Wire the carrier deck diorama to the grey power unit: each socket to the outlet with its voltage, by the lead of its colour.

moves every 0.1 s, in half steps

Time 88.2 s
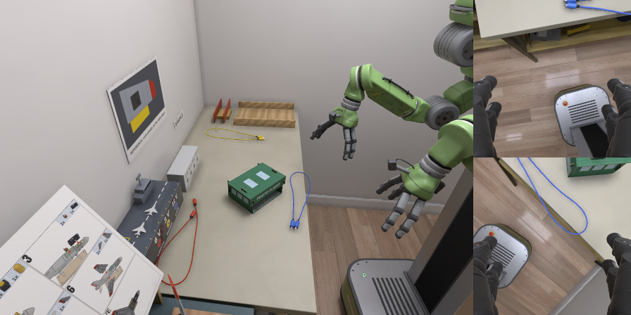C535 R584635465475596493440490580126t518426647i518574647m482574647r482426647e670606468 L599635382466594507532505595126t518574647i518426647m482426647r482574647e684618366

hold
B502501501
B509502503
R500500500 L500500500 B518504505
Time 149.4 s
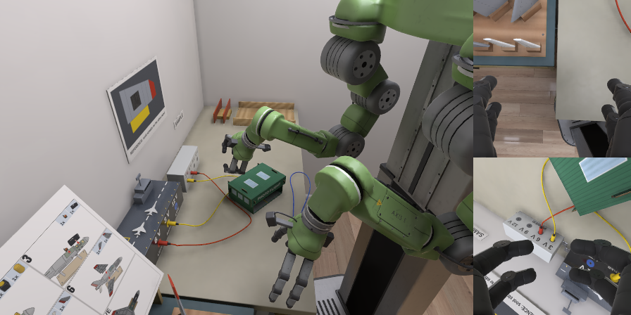C535 R490635445453577543509552415038t519473631i518527631m482527631r482473631e585618442 L523635341465594500514505599126t518574647i518426647m482426647r482574647e610616341

hold
hold
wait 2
B496497503
B486490510
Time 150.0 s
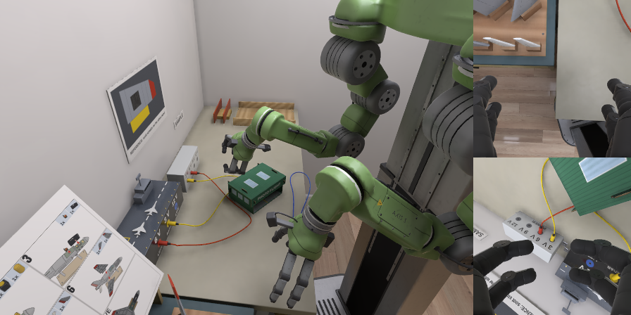C535 R490635444453577543509553415038t519473631i518527631m482527631r482473631e585618443 L523635341465594500513504599126t518574647i518426647m482426647r482574647e611616341

R504500502 B474481519
B466475524
B466475524
B474481519
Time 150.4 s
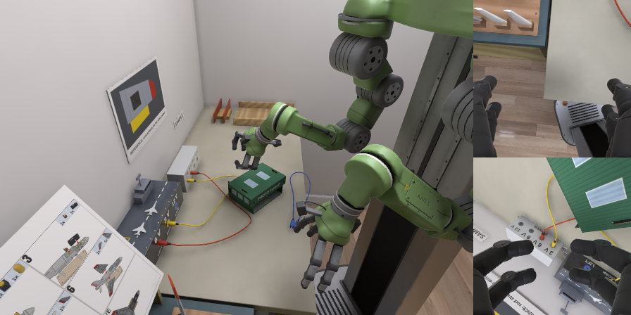C535 R501635450450577539515552416038t519473631i518527631m482527631r482473631e594618453 L541634350465594497506505600126t518574647i518426647m482426647r482574647e626616353

B488491509
hold
hold
hold
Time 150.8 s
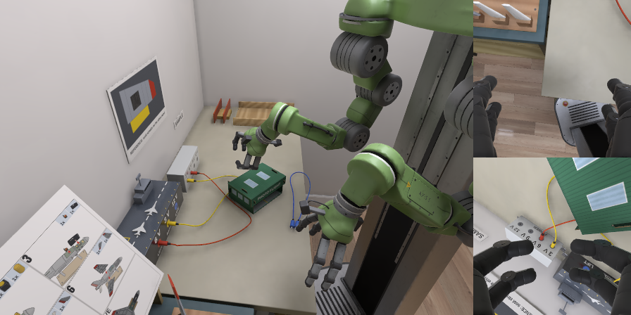C535 R500636450450577539516552416038t519473631i518527631m482527631r482473631e594619455 L541635350465594497505505600126t518574647i518426647m482426647r482574647e628616357

hold
hold
hold
hold
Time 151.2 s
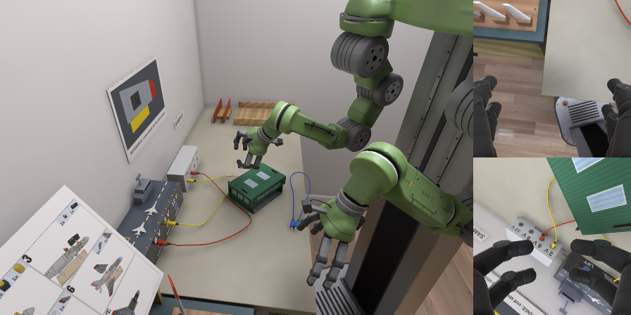C535 R501635450450577539515552416038t519473631i518527631m482527631r482473631e595618456 L542635350465594497505505600126t518574647i518426647m482426647r482574647e628616356

hold
hold
R506504492t500498500i500501500m500502500r500498500
R524510488t500493502i500507503m500507503r500493503
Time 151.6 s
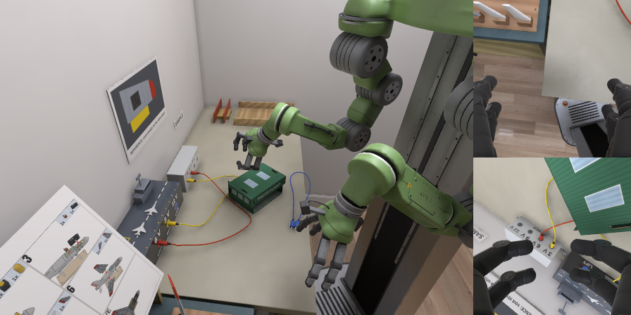C535 R501636449450577539516553416040t519472631i518528631m482528631r482472631e595618456 L541635349465594498505505600126t518574647i518426647m482426647r482574647e628616356

R546518480498496494500t500490507i500512509m500512509r500488509
R562526472497490487500t500491509i500510509r500490509
R573530466496480473500e522490523
R576532463493470459500t500497503e514492514
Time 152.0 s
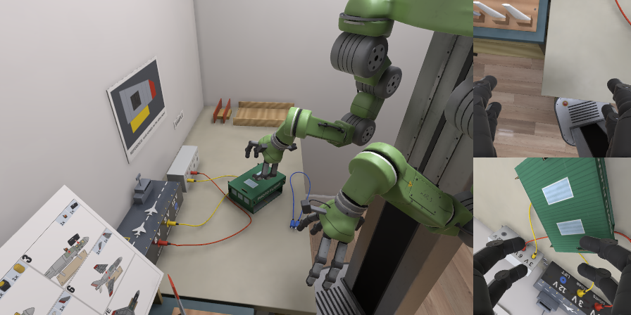C535 R513641444455583534527549417061t519462639i518539640m482539639r482461640e601617461 L541635350465594497505505600126t518574647i518426647m482426647r482574647e628616356

R573532463490464454500m500500501
R572532464489458452500
R571536467486456455500t500500499e517488502
R571538467483456457500e518496500
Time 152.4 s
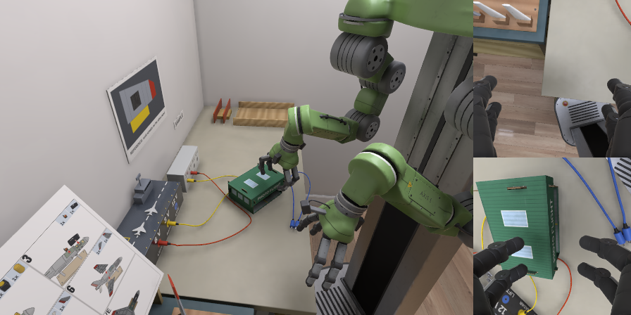C535 R531650435481597515567524430062t519461640i518539640m482539640r482461640e605614463 L541635350465594497505505600126t518574647i518426647m482426647r482574647e628616356

R570542466481454461500e520496502
R570548463481452464500e522496508
R570554463485452476500t500500501
R570558463493454488500
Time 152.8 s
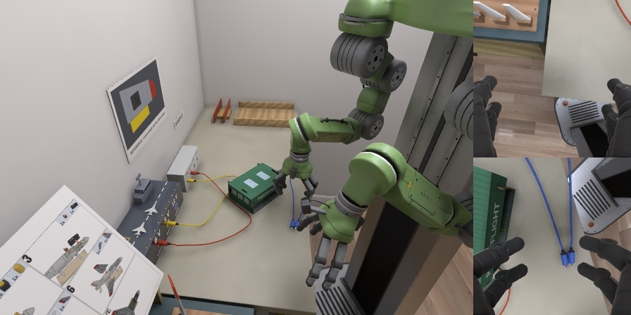C535 R547661426499600501590501457062t519461640i518539640m482539640r482461640e609614466 L541635350465594497505505600126t518574647i518426647m482426647r482574647e628616356

R566560467496466495500
R556556470499480498500
R539542478
R524526488
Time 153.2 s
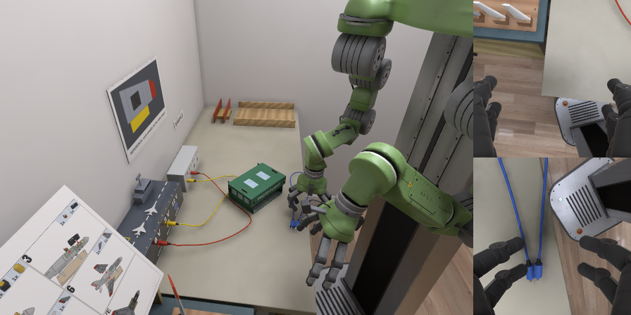C535 R558671421500600501595500469062t519461640i518539640m482539640r482461640e608615477 L541635350465594497505505600126t518574647i518426647m482426647r482574647e628616356

R511512494
Re503520500
R500500500
hold
